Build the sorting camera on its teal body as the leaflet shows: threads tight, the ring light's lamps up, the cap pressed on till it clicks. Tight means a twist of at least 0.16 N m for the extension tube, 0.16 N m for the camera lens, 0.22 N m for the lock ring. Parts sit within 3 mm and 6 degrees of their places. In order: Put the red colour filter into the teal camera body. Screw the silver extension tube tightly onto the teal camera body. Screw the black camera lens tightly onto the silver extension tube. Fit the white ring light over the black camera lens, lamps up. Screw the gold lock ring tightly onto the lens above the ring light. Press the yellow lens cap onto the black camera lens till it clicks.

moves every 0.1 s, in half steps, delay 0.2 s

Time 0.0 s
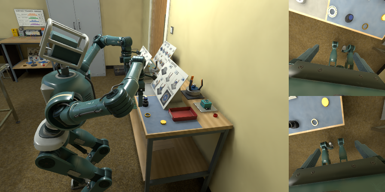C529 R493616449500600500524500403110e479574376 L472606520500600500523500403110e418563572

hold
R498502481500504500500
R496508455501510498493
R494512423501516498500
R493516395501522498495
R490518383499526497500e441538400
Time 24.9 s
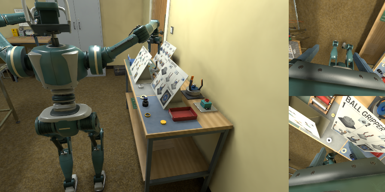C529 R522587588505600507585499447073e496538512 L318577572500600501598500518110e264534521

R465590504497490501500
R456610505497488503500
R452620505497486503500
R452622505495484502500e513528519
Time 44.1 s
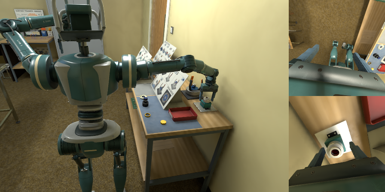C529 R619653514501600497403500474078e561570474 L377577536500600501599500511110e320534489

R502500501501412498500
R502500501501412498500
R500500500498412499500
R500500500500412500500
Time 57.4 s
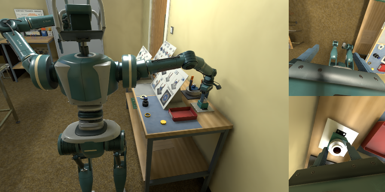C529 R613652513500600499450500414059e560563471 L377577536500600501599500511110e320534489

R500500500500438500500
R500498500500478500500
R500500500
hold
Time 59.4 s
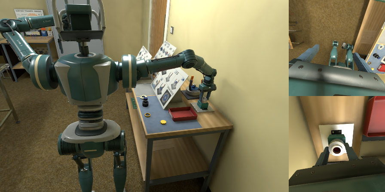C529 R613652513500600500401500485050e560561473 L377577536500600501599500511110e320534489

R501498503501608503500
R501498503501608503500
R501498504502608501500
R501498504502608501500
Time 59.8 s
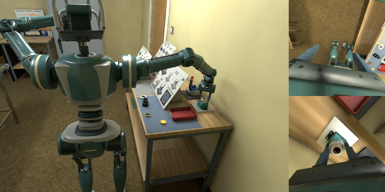C529 R613652513500600500422500562050e559560476 L377577536500600501599500511110e320534489

R501498504502610501500
R501498504502608501500
R501498504502608501500
R501498504502608501500
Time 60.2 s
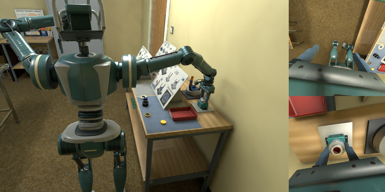C529 R613652513500600499493501600050e558558479 L377577536500600501599500511110e320534489

R501498504502608501500
R500498506502608501500
R500498506503608499500
R500498506503610499500
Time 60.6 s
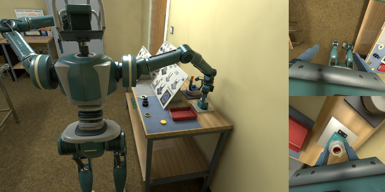C529 R613652513500600499568501573050e557557483 L377577536500600501599500511110e320534489

R500498506504608499500
R500498506503608499500
R500498506502608501500
R500498506502608501500
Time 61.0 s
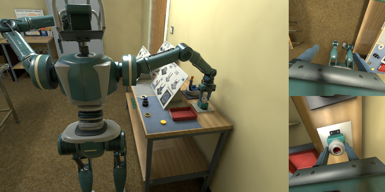C529 R614652512500600499600500500050e555556488 L377577536500600501599500511110e320534489

R499498508502608501500
R499498508502600501500
R499498508503562499500
hold
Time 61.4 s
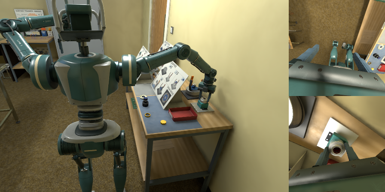C529 R614652512500600499568499427050e553556493 L377577536500600501599500511110e320534489

R499498508502504501500
R499498508502500501500
hold
R499498508502498501510
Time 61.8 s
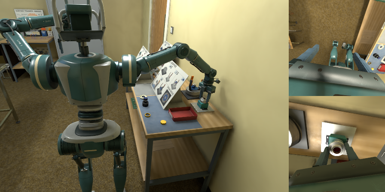C529 R614652512500600499553499415050e553556494 L377577536500600501599500511110e320534489

hold
hold
hold
R500500500500492500500
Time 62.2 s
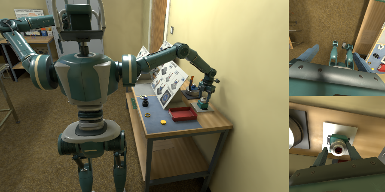C529 R613652513500600500553500415060e553556494 L377577536500600500599500511110e320534489

R501500498501456498500
R501500498501418498500
R499500497500402500500
R500500500498398499500
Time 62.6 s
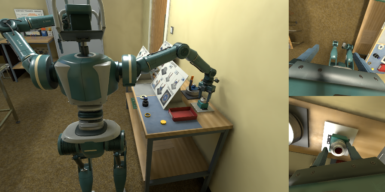C529 R614652513500600500571500430060e554555491 L377577536500600500599500511110e320534489

R500500500498398499500
R500500500500398500500
R501500498500398500500
R501500498501398498500
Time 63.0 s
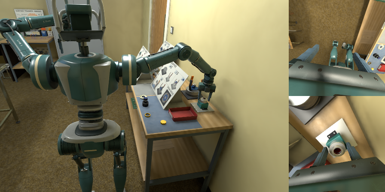C529 R613651513500600500600500500060e556556486 L377577536500600500599500511110e320534489

R500500500501398498500
R500500500499398497500
R501500498498400499500
R501500498500400500500
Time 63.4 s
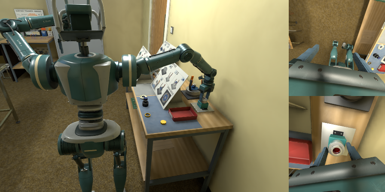C529 R613652513500600500571500570060e557557482 L377577536500600501599500511110e320534489

R500500500500398500500
R500500500501406498500
R500500500501440498500
hold
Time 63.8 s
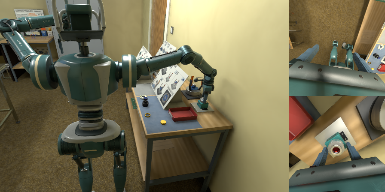C529 R613652513500600500502500600060e558559478 L377577536500600501599500511110e320534489

hold
R500500500500500500494
hold
R500500500500502500494
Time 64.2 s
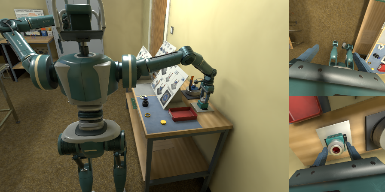C529 R613652513500600500485500599059e558559478 L377577536500600501599500511110e320534489

hold
R499500504500500500494
hold
R499500504500508500500
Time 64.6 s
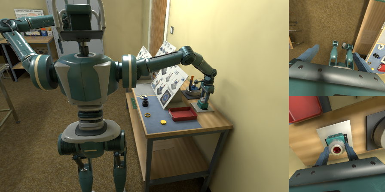C529 R614652513500600500485500599050e558558478 L377577536500600501599500511110e320534489

R499500504502544501500
R499500504502582501500
R499500504501600503500
R498500506501604503500
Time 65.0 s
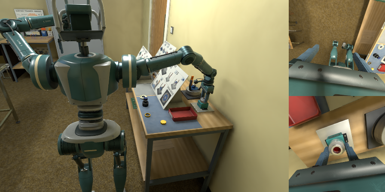C529 R614652513500600500507500600050e558558479 L377577536500600501599500511110e320534489

R498500506502606501500
R500500506502606501500
R500500506502604501500
R500500506502606501500
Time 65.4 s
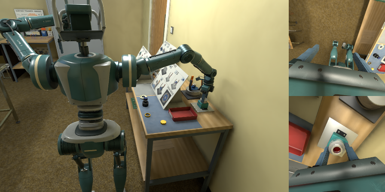C529 R614652512500600500575500566050e557557483 L377577536500600501599500511110e320534489

R500500506502604501500
R499500508502604501500
R499500508502606501500
R499500508502606501500
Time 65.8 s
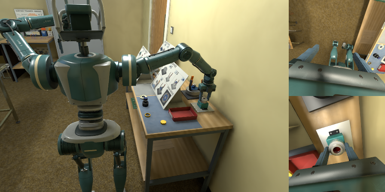C529 R614652512500600499600500494050e555556488 L377577536500600501599500511110e320534489

R498500506502608501500
R495498502502600501504
R497496503502566501500
R497494503502526501504
